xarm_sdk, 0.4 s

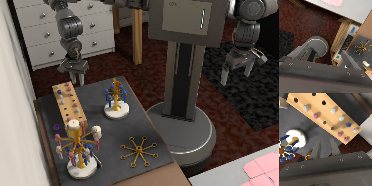R 436 -440 158, 0 1 -100, -5 -100 -1, 30. L 419 249 312, 0 0 -100, 67 -74 0, 110. Base. Camera 1465 125 1116, -72 -19 -67, -25 97 0
right.set_servo_cartesian([435.8, -440.4, 158.0, -179.5, 0.1, -3.1])
right.set_gripper_position(231)
left.set_servo_cartesian([419.3, 248.9, 312.1, 180.0, 0.1, 42.3])
left.set_gripper_position(850)
base.move(0.0, 0.0, 0.0)

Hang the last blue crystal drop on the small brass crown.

right.set_servo_cartesian([452.8, -530.5, 132.0, -179.9, -0.1, -3.1])
left.set_servo_cartesian([419.6, 248.8, 311.9, 180.0, 0.1, 42.3])
base.move(0.3, 0.0, 0.0)
